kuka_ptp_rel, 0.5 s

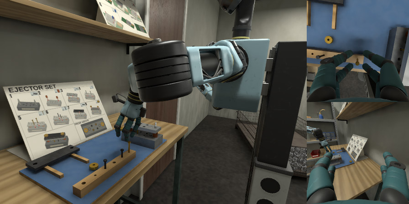R joints 11 30 32 100 -71 92 -147, 473 -320 1157, 46 89 -7, 89 -46 2, 112, tips 19 -66 131, 19 66 131, -19 66 131, -19 -66 131. L joints 58 81 -71 139 -117 78 -24, 382 271 970, 27 3 -96, 11 -99 0, 22, tips 19 19 131, 19 -19 131, -19 -19 131, -19 19 131. Torso joints 755. Base. Camera 5 774 1226, 46 -87 -20, -88 -47 4

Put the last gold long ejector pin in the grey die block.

L: PTP_REL {A1 -2.07, A2 -0.75, A3 -1.53, A4 -1.23, A5 -3.12, A6 -2.05, A7 0.42}
L: GRIP(10.6)
L: SET_thumb({thumb_x 0.0, thumb_y -6.0, thumb_z 0.0})
L: SET_index({index_x 0.0, index_y 5.1, index_z 0.0})
L: SET_middle({middle_x 0.0, middle_y 6.1, middle_z 0.1})
L: SET_ring({ring_x 0.0, ring_y -6.1, ring_z 0.1})
